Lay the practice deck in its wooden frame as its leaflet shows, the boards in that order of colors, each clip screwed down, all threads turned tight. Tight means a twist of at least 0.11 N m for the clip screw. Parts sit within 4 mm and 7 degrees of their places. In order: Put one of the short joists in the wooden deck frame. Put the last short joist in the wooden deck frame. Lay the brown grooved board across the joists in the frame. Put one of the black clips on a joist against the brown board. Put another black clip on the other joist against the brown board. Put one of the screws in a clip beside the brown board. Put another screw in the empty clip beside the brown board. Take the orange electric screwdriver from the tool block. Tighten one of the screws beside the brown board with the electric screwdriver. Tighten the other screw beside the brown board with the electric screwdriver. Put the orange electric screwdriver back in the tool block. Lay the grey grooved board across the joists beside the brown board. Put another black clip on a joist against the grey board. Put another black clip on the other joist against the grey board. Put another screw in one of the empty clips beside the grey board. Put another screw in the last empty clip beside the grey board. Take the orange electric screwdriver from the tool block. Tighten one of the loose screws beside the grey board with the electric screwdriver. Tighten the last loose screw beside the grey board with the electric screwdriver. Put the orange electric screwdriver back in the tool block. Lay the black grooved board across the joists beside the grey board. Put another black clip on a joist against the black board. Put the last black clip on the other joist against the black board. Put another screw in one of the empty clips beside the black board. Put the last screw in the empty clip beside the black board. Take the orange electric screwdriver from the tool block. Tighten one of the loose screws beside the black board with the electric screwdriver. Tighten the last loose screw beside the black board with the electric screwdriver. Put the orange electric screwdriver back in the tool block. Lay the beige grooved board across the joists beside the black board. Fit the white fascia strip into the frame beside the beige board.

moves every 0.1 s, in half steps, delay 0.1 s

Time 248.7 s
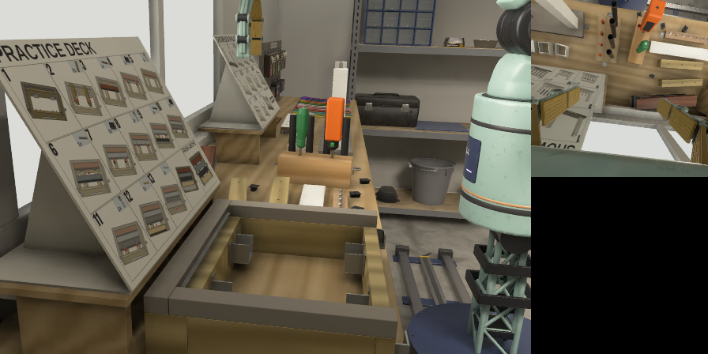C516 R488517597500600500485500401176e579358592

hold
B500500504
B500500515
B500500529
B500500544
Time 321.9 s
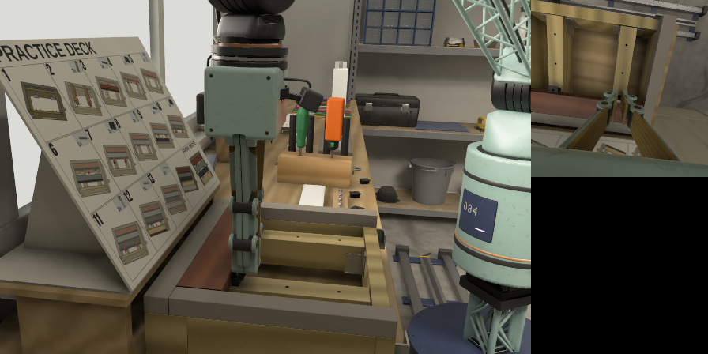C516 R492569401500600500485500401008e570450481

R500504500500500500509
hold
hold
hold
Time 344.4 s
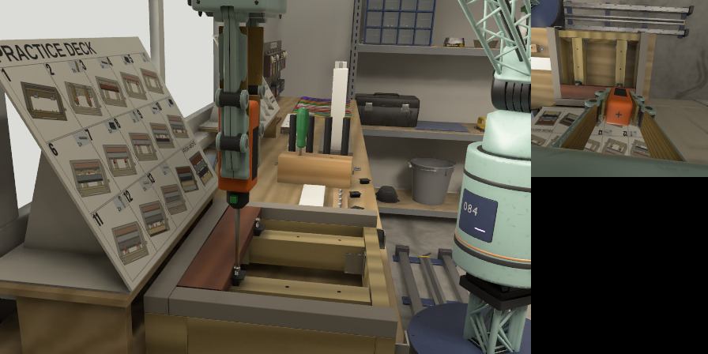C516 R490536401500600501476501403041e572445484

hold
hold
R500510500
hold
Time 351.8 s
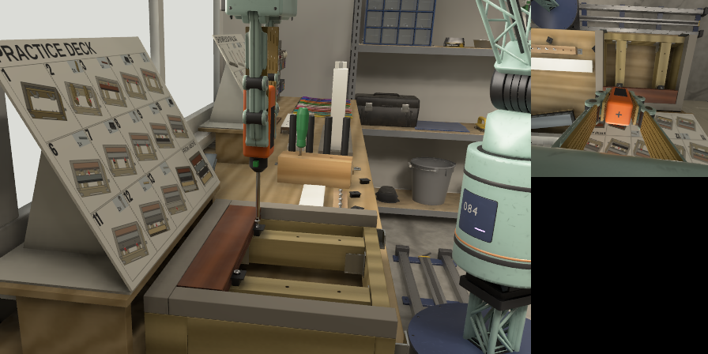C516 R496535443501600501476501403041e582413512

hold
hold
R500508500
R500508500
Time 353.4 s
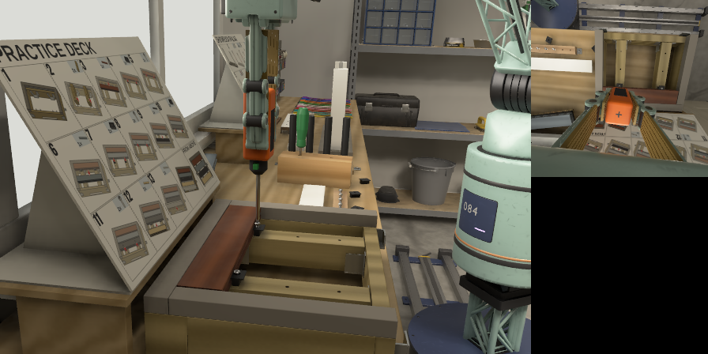C516 R496537443501600501476501403041e582413512

R500508500
R500508500
R500508500
R500508500
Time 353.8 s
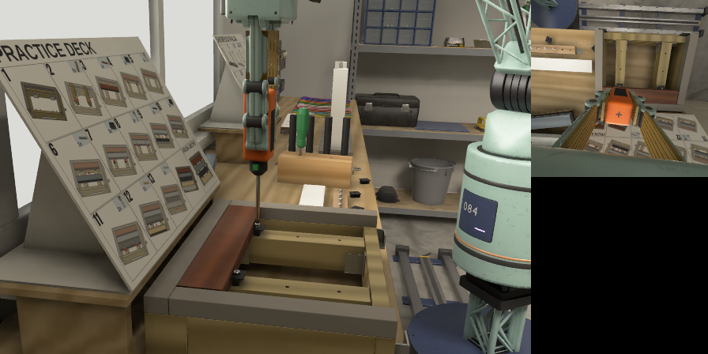C516 R496537443501600501476501403041e582413512

R500508500
R500508500
R500508500
R500508500
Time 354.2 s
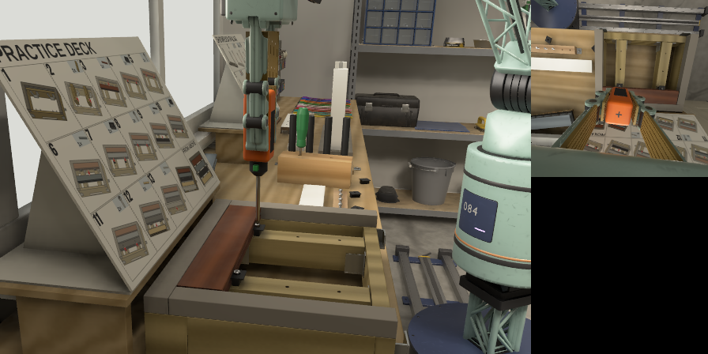C516 R496537443501600501476501403041e582413512

R500508500
hold
R500508500
hold
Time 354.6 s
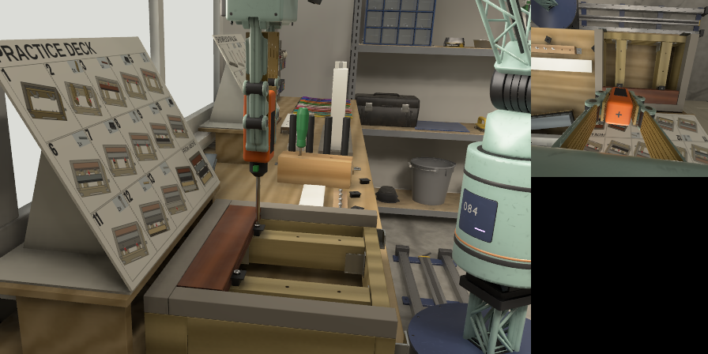C516 R496537443501600501476501403041e582413512

R500508500
hold
R500510500
hold
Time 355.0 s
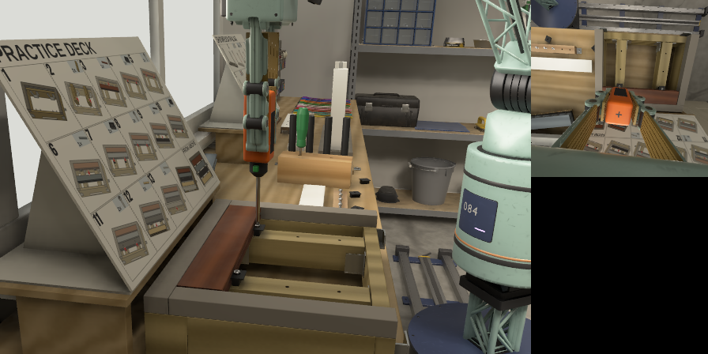C516 R496537443501600501477501403041e581413512

hold
hold
hold
hold
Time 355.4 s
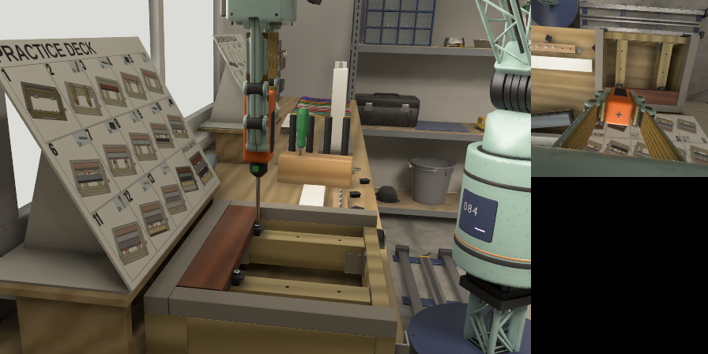C516 R496537443501600501478501403041e581413512

R500510500500504500500
R500508500500502500500
R500506500500498500500
R500504500500496500500
R500500500
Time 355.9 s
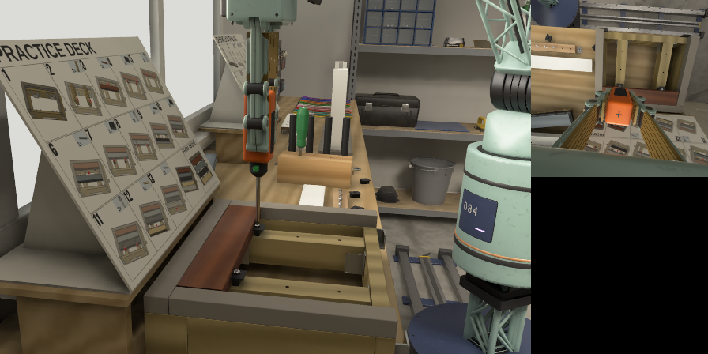C516 R496537443501600501479501402041e582413512

R500492500
R501474502
R504456509
R513452534
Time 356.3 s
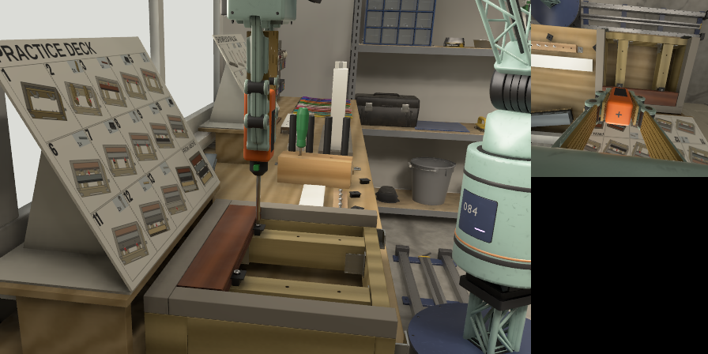C516 R496533444501600501479501402041e583411513

R521468560
R530484583
R536494594
R538498601
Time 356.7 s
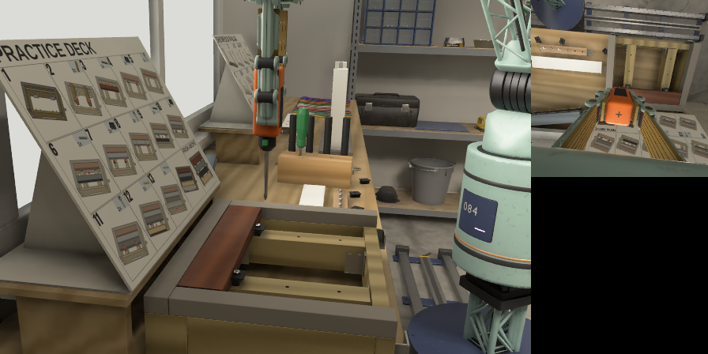C516 R501529457500600500479500402041e591400525

R538496601
R537496599
R537498599505502497500
R537498599
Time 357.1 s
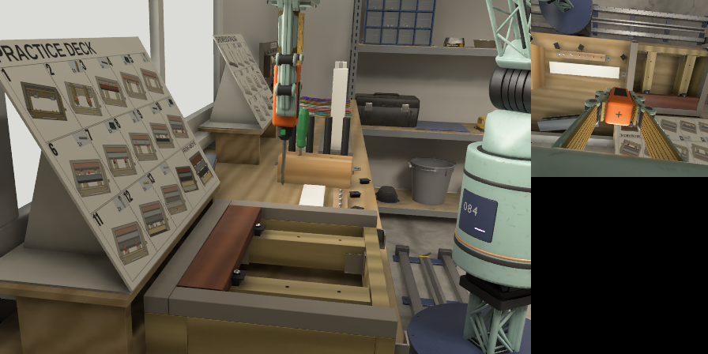C516 R511529482500600499479499402041e599390539

R536498601
R536496601
R536498601
R537498599
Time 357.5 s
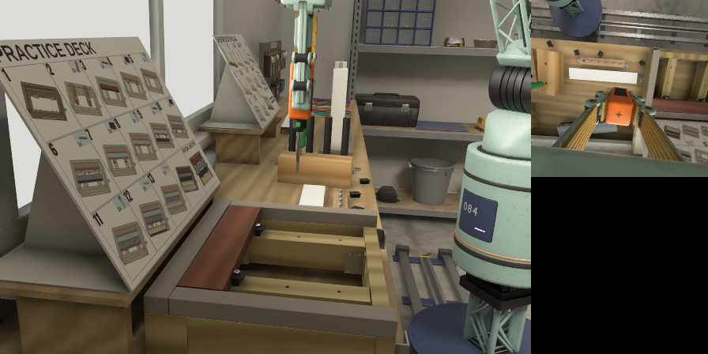C516 R519529504500600499478499402041e608383551

R535498598504502499500
R536496601
R536496601
R537498599
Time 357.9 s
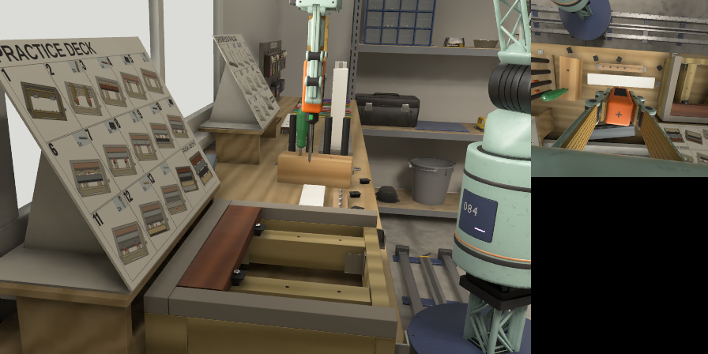C516 R527529526500600499478499403041e617377562

R537498599
R536498601
R536498601505502497500
R536498601
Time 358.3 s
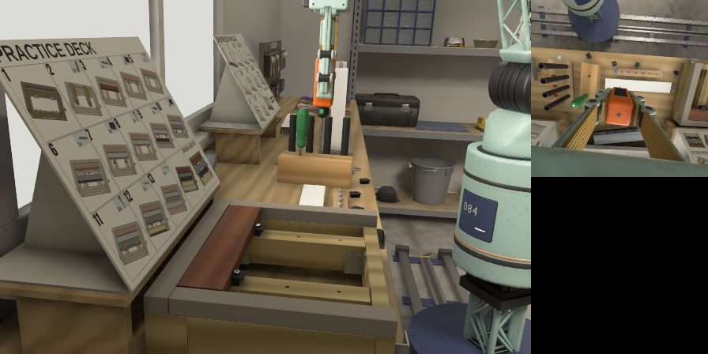C516 R535529547500600499477499403041e626373572

R535498598
R531502589504500499500
R528506576
R518512554
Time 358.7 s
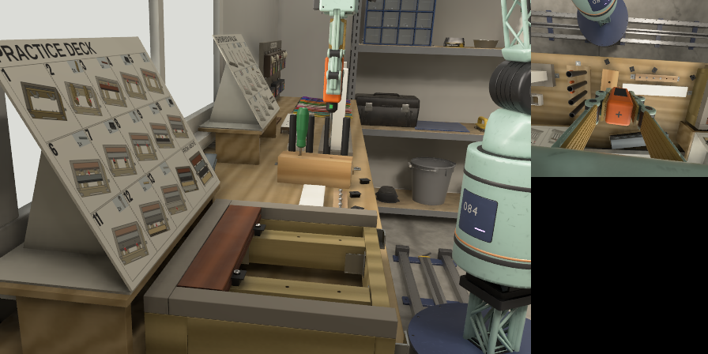C516 R543530567500600499477499403041e634371579

R509518531
R502518511
R500512502
R498504500
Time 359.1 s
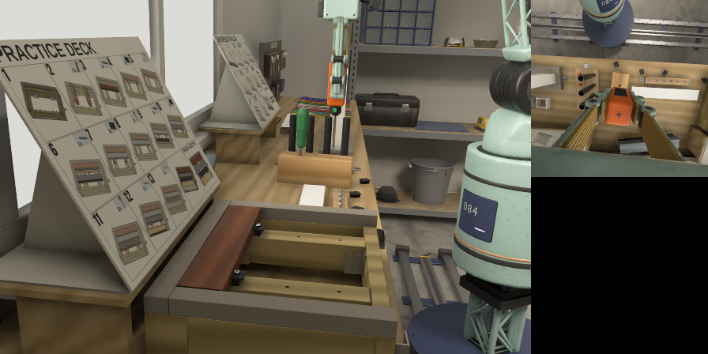C516 R544534571501600501477501403041e632372579

hold
hold
R500504500
R500510500
